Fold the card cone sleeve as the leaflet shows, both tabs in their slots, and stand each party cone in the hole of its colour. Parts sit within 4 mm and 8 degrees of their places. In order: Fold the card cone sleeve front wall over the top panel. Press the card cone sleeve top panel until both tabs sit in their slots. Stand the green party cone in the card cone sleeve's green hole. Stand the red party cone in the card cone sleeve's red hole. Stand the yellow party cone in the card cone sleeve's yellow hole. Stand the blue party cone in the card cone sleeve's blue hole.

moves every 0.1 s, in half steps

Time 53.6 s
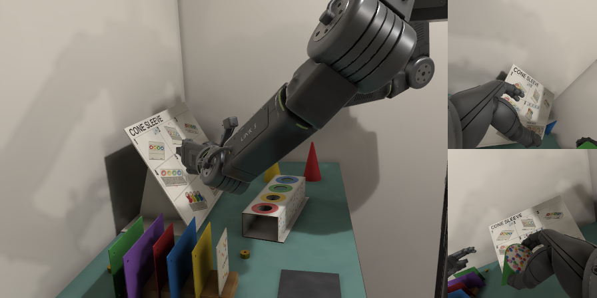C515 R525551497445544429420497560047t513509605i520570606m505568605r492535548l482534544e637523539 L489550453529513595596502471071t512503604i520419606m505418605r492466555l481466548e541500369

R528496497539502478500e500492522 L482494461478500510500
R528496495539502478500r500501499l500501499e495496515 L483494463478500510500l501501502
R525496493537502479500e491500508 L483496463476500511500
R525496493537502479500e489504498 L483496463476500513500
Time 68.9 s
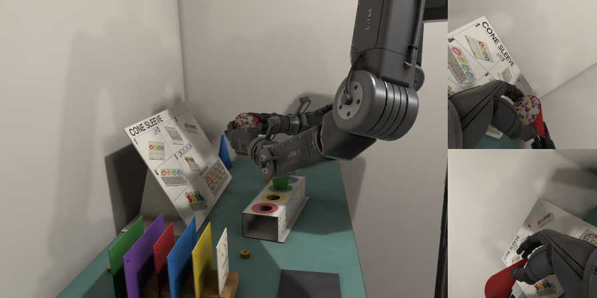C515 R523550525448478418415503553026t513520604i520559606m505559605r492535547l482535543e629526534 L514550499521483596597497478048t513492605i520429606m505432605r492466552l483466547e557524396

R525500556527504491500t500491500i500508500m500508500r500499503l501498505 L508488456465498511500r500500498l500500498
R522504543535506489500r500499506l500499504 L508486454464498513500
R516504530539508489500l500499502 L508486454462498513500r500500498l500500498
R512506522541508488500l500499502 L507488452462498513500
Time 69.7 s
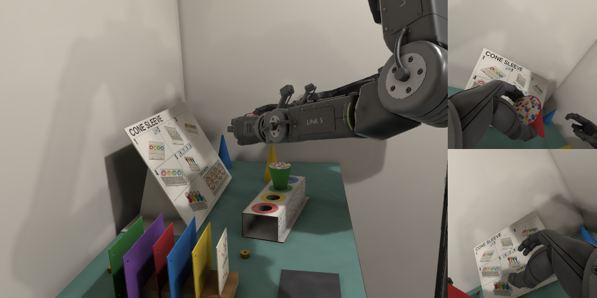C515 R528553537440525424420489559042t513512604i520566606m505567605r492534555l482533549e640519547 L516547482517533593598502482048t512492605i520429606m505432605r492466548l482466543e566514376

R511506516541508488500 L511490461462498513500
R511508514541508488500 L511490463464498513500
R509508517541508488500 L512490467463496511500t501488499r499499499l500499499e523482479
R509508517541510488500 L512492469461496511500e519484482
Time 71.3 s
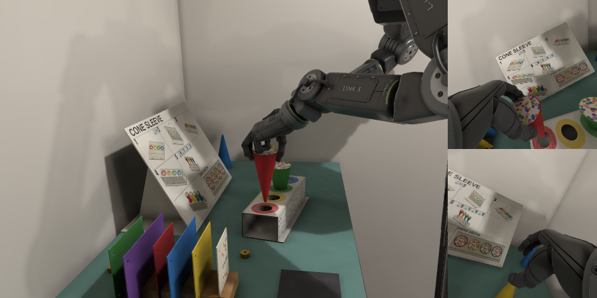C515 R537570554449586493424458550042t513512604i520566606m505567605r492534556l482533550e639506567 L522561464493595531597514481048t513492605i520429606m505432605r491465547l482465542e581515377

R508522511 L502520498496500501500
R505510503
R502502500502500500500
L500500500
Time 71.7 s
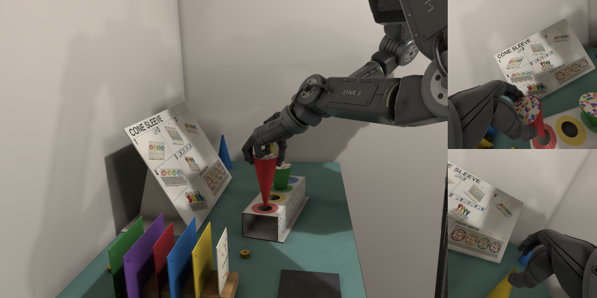C515 R537572555450586496424458549042t513512604i520566606m505567605r492534556l482533550e639507566 L522563463493595530597514481048t513492605i520429606m505432605r491465547l482465542e582515378

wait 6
R500500498 L500500498
hold
hold
hold
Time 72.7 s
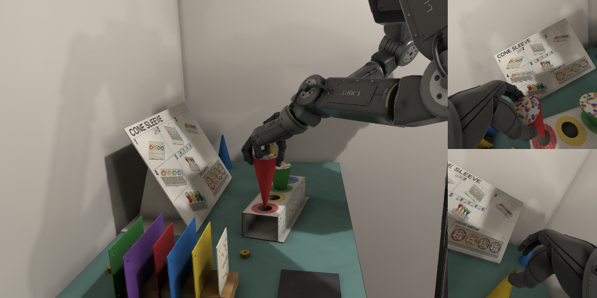C515 R537572555450586496424458549042t513512604i520566606m505567605r492534556l482533550e639507566 L521563463493595530597514481048t513492605i520429606m505432605r491465547l482465542e582515378

R502506500 L499500496
R502514500 L499504494
R502526500 L497516494500500498500
R502534500t500503500i500497500m500497500 L497530496
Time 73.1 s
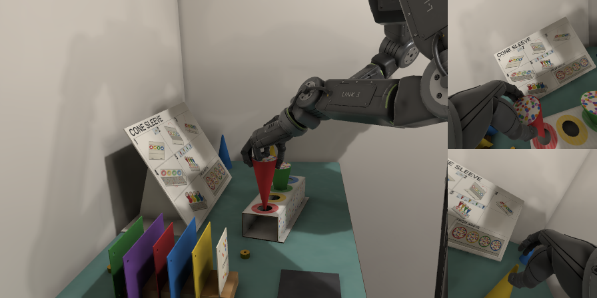C515 R537575555450586496424458549042t513512604i520566606m505567605r492534556l482533550e639508565 L521565463493595530597513481048t513492605i520429606m505432605r491465547l482465542e581515378

R502542500t500504500i500498500 L497548496500500498500e496506509
R502546500t500502500i500498500 L500560498e500508512
R502546500t500504500i500498500m500498500 L502556498
R502542500t500502500i500498500m500498500 L502544500
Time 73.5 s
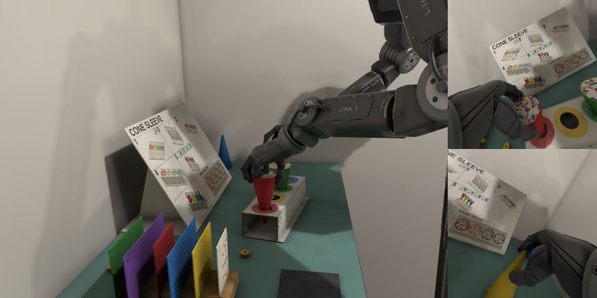C515 R537583555450586496424458549035t513516605i520564606m505563605r492534556l482533550e637513560 L521575463494595530597512481048t513492605i520429606m505432605r491465547l482465542e581517380

R502532500t500504499i500497499m500498499 L502530500
R502522500t500501500i500497500m500498500 L502520498t501491499i499504499m500504499r500499500
R502512500t500504500i500495500m500495500 Lt500497500i500501500m500502500
Lt500501500i500499500m500499500r500501500
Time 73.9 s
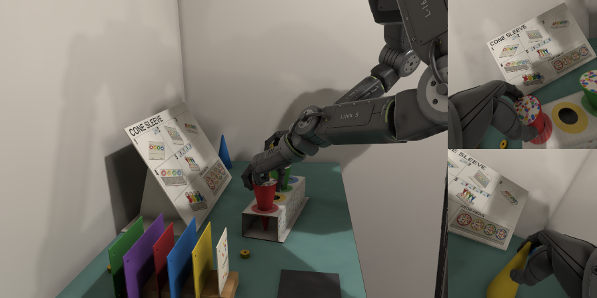C515 R538587555450586496424458549028t513519604i520559605m505560605r492534556l482533550e636515557 L521578462494595530597512481050t513493605i520429605m505432605r491464547l482465542e582518382

R500502498t500504500i500495500m500495500 Lt500501500i500498500m500498500r500501500
R500502500t499499500i500499500m500495500 Lt500501500i500498500m500498500
Rm500495500 Lt500502500i500497500m500498500
R500504500t500504499i499498499m500499499 Lt500505500i500495500m500493500r500500501l500501501
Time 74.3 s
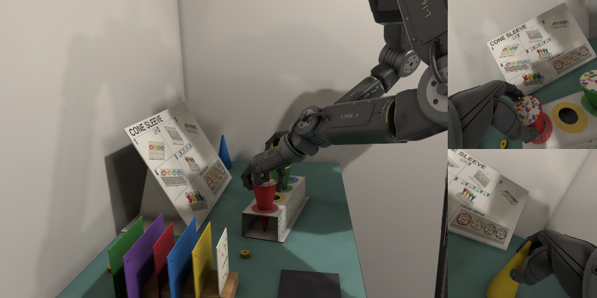C515 R537588555450586496424458549026t513519604i520558605m505556606r492534556l482533550e636515557 L521578462494595530597512481054t513495605i520426605m505429605r491465547l482465542e582518382

Rt500510498i499495499m500498498r500500498l500501499 L500500500t500509500i500491500m500489500r500501503l501502502
Rt501514497i499494499m500496498l501500498 L500498500i500493500r500499504l500501503
R502490500498500500500r500500497 L500486500502500500500r500501505l501501505
R500474500494500501500t500511498i499494499l501500498e508486519 L500470500504500499500t500501500
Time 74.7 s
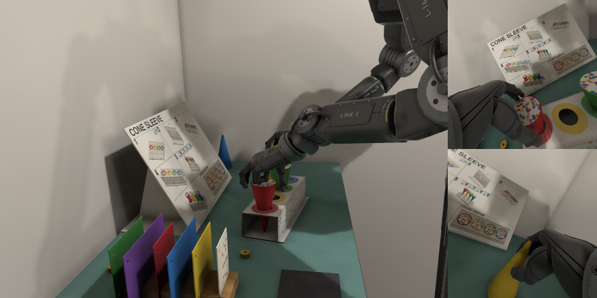C515 R538587555450586495424458549022t513522604i520557605m505556605r492534553l483533548e636515557 L521577463494595531597512481072t513503605i520418606m505419605r491466552l482466547e582517382

R499450496487498505500i499494498m500495498r500500498l500500498e514474532 L498452500511502496500r500500502l500500503
R497432493479496508500t500509498i499493498m500494498r500500498l500500498 L496440501517502495500r500500502l500500501
R495424487471494509500 L491442506527502491500l500500501
R492422481466492513500t501510498r500500498l500500498 L488452510534504487500r500500502
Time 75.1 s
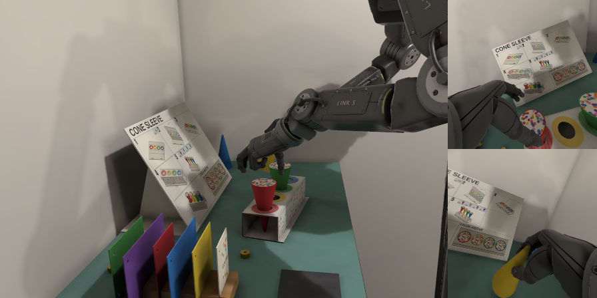C515 R537575554446582482424462553019t513523604i519555605m505555605r492534551l482533546e639510563 L520567464498591542598511481072t512503605i520418606m505419605r492466554l482467549e579514376

R489424476460490514500 L482462514540504486500l500500501
R489426474458490514500t501510497i500495499r499500498l500501498 L481466516542504486500
R487428474458490514500e517486505 L483468516544504486500r500500501
R487432472458490514500e522502486 L483470516544504486500
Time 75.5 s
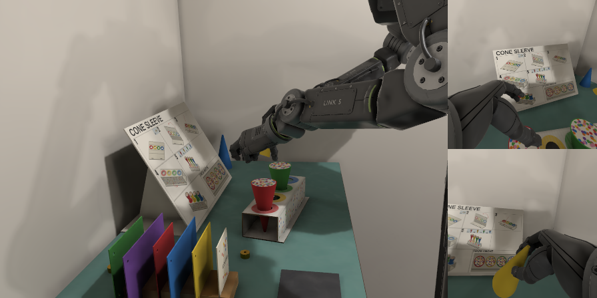C515 R534562548441570459424470557019t513523604i520555605m505555605r491533549l482534544e642505566 L517560468508576564598506481072t512503605i520418606m505419605r491466555l482467549e573511372

R486444470458490514500r500501499l500501499 L481470516544504486500
R488460470458490514500 L481472518544504488500
R488476470458492516500e513560408 L484474521544504488500
R488488470458492516500e500560404 L486482525542504486500
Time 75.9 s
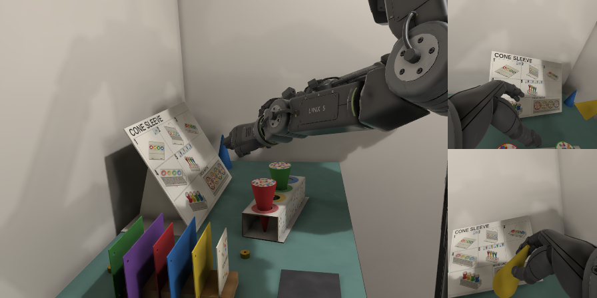C515 R532554542439551439423479560019t513523604i520555605m505555605r492534548l482535543e646511557 L514555472515555582598503479072t512503605i520418606m505419605r492466556l482467549e566509370

R486492468456492516500r500501499e488552417 L489488530542504486500
R483494466456492514500e479542431 L491492536542504486500
R483496466458492514500 L491496540544504486500
R485496466458492514500 L491496540544504486500
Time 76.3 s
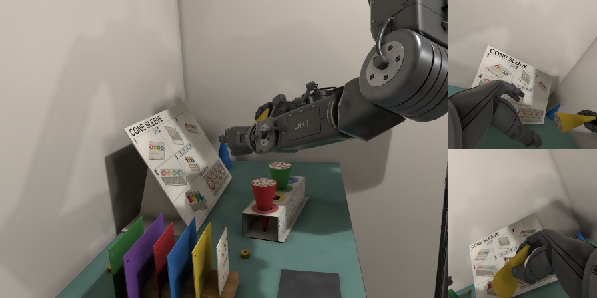C515 R528553536439526425421488560019t513523604i520555605m505555605r492535548l482535543e643520543 L512553479522529593597500477072t512503605i520418606m505419605r492466556l482467549e559511373

R485496466458490514500 L493496540542504486500
R485496466458490514500 L493496540542504486500
R485496466458490514500 L494496542542504486500
R485496464458492514500 L494496542542506486500
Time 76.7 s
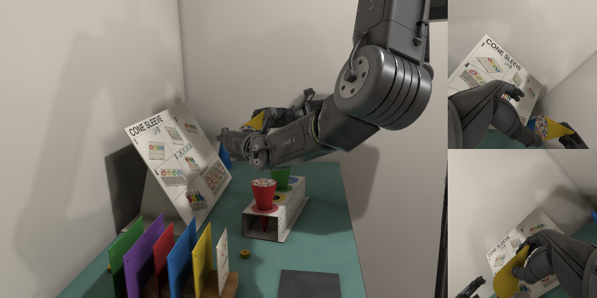C515 R526551529443500418418496557019t513523604i520555605m505555605r492535548l482535543e636524536 L510551487525501597597498475072t512503605i520418606m505419605r492466556l482467549e553515381

R485496464460492514500 L496496543542506486500
R487496466462492513500 L498496541541504488500e490532567
R491496473469492510500 L502498534533502490500e501528559
R494496481477494508500 L507498527521502492500
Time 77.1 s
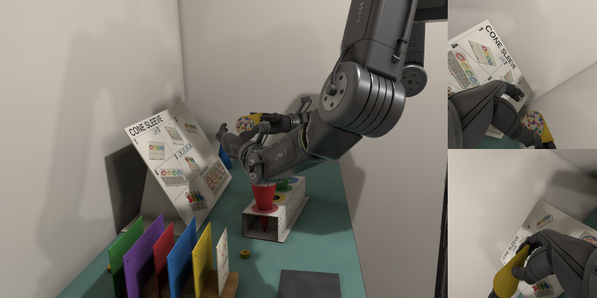C515 R523550524447477418416502553019t513523604i520555605m505555605r492535548l482535543e629527530 L510550494527477593596497471072t512503605i520418606m505419605r492466556l482467549e551520393

R498498488487496505500 L507498515511502496500
R499498492 L503498507506500499500
hold
hold
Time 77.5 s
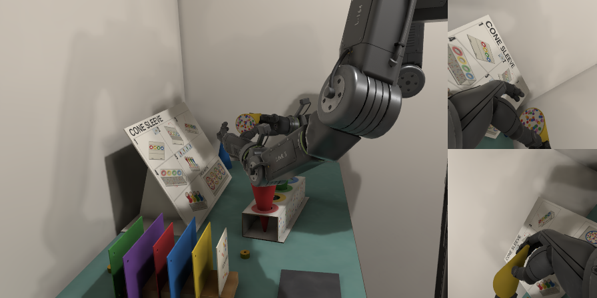C515 R523550523449473419415503552019t513523604i520555605m505555605r492535548l482535543e627528529 L510550495527473592596497471072t512503605i520418606m505419605r492466556l482467549e551522396

L502500500500500500500
hold
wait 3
B501504503
Rt502510498r500501499 B505516513
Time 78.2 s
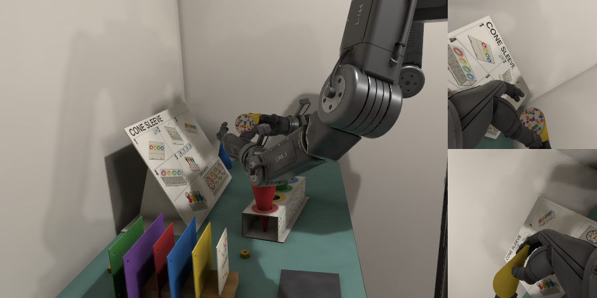C515 R522550522449473418414503552019t513523604i520555605m505555605r492535547l482535543e627528529 L510550494526473593596497472072t512503605i520418606m505419605r492466556l482467549e551522396

B509529524
R494500489500500500500 B511536530
B510534527
B507522518
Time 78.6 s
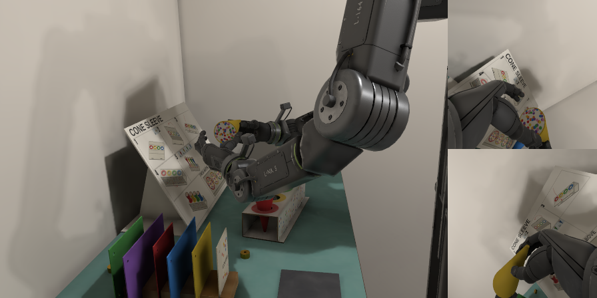C515 R506550501456473414411504545019t514523604i520555605m505555605r492536547l482535543e612528519 L496550472519472594598496479072t512503605i520418606m505419605r492466556l482467549e547522380

hold
hold
R514498518
hold
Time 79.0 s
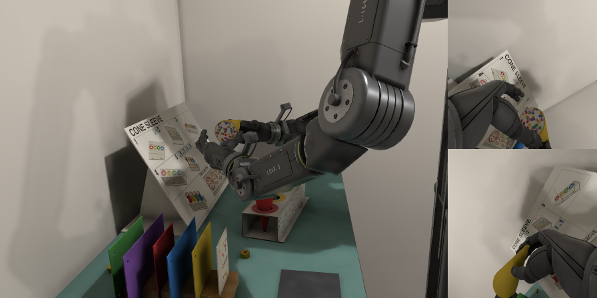C515 R508550503457472414410503544019t514523604i520555605m505555605r492536547l482535543e610528518 L498549475519473595598497480072t512503605i520418606m505419605r492466556l482467549e547522378

hold
hold
hold
hold
